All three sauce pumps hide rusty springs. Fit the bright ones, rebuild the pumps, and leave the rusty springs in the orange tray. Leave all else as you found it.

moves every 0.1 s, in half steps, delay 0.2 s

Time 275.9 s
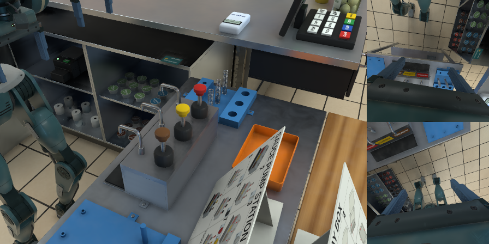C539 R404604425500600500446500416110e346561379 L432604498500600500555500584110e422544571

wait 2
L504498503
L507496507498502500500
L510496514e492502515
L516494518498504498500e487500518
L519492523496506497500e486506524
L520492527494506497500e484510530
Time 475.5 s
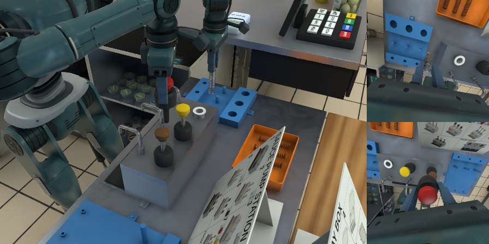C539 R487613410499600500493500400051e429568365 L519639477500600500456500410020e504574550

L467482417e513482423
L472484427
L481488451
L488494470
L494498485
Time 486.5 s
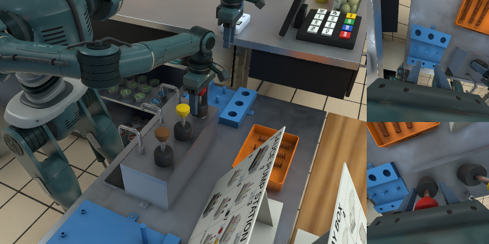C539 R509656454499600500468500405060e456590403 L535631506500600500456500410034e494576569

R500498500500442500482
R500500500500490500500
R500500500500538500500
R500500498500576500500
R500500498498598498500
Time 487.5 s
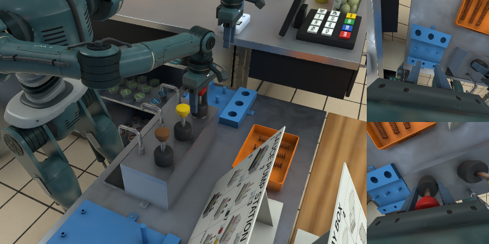C539 R509656455499600500436500423050e456590404 L535631506500600500456500410034e494576569

R499500496498612498500
R499500494496612497500
R499500494496610497500
R497500494496610497500
R497500495496608497500
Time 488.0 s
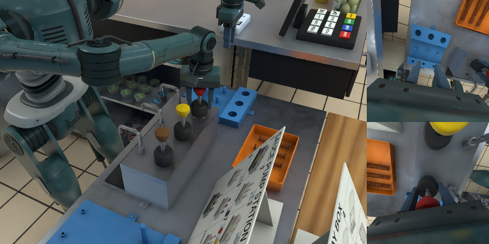C539 R510656455499600501402499518050e456589404 L535631506500600500456500410034e494576569

R497500495496610497500
R497500495496610499500
R497500495496610499500
R495500495496610499500e501484504
R494500497496610499500
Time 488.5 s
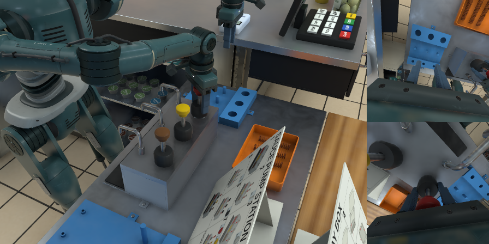C539 R510656455499600502476498597050e456588404 L535631506500600500456500410034e494576569

R494500497496610499500
R496500497496610501500
R496500499496608501500
R496500499496608501500
R496500499496602501500
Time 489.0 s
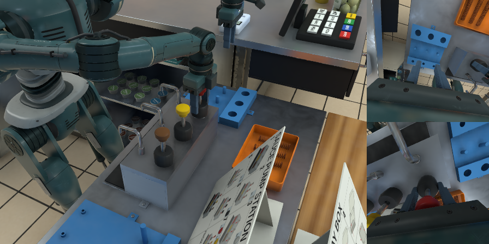C539 R510656454500600502565499576050e456586404 L535631506500600500456500410034e494576569

R496500499498562502500
R498500500498522502500
hold
hold
R498500500498476502511
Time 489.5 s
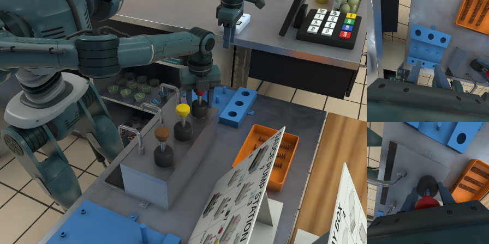C539 R509656454500600501599500517050e456584404 L535631506500600500456500410034e494576569

R498500500498448502500
R500500500498422502500
R500500500498402502500
R500500500500394502500
R500500500500392502500
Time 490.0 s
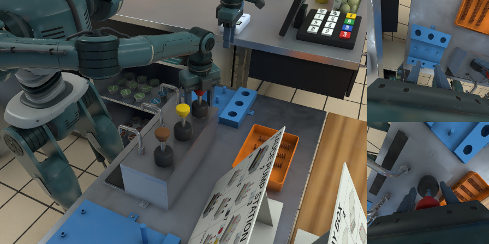C539 R509656454500600500581500559061e456585405 L535631506500600500456500410034e494576569

R500500500500392502500
R500500500500392502500
R500500500500392500500
R500500500500390500500
R500500500500390502500
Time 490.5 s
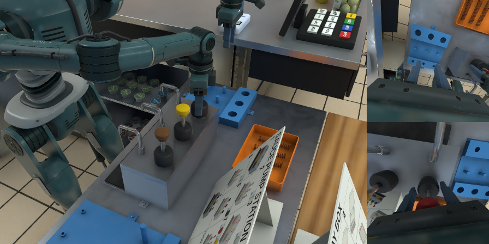C539 R509656454499600499491500600061e456587404 L535631506500600500456500410034e494576569

R500500500500392502500
R500500500502392502500
R500500500502390502500
R500500498500390502500
R500500498500392502500
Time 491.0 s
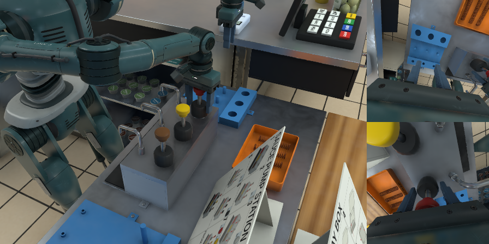C539 R509656454499600500409499541061e456589404 L535631506500600500456500410034e494576569

R500500500500392502500
R500500500500392500500
R500500502502390500500
R500500500502392502500
R500500500500392502500
